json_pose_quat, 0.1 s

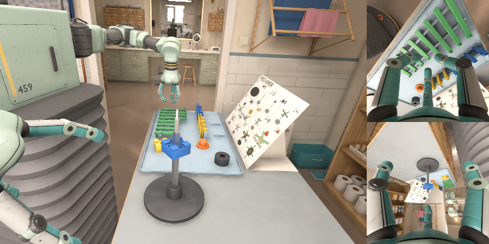R 349 -232 268, 18 55 -82, -70 65 29, 142, tips 0 -82 147, 71 41 146, -71 41 146. L 281 516 141, -3 10 -99, 1 99 10, 32, tips 0 24 147, 21 -12 146, -21 -12 146. Base. Camera 553 -399 471, -19 88 -43, 97 24 5
{"right": {"position": [0.349, -0.232, 0.268], "rotation": [0.191, -0.345, 0.888, 0.236], "gripper": 0.142, "thumb": [0.000, -0.082, 0.147], "index": [0.071, 0.041, 0.146], "middle": [-0.071, 0.041, 0.146]}, "left": {"position": [0.281, 0.516, 0.141], "rotation": [0.014, -0.003, -0.999, -0.051], "gripper": 0.032, "thumb": [0.000, 0.024, 0.147], "index": [0.021, -0.012, 0.146], "middle": [-0.021, -0.012, 0.146]}, "base": [0.000, 0.000, 0.000]}

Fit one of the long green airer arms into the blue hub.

{"right": {"thumb": [0.000, -0.083, 0.147]}, "left": {"position": [0.265, 0.558, 0.093], "rotation": [0.008, 0.099, -0.993, -0.059], "gripper": 0.033, "thumb": [0.000, 0.025, 0.147], "index": [0.021, -0.012, 0.147], "middle": [-0.021, -0.012, 0.147]}}
